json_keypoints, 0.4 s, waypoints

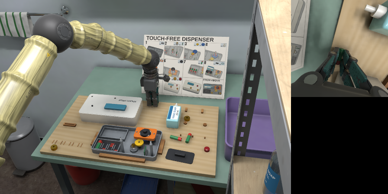R 823 -639 40, 0 1 -100, -99 17 0, 14. Base. Camera -252 -736 866, 80 10 -59, 6 -99 -8
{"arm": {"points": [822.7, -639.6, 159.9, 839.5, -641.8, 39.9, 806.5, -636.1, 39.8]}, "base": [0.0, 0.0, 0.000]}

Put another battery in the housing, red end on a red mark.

{"arm": {"points": [821.7, -639.2, 186.5, 834.9, -640.8, 66.6, 809.1, -636.4, 66.5]}, "base": [0.7, 0.0, 0.000]}
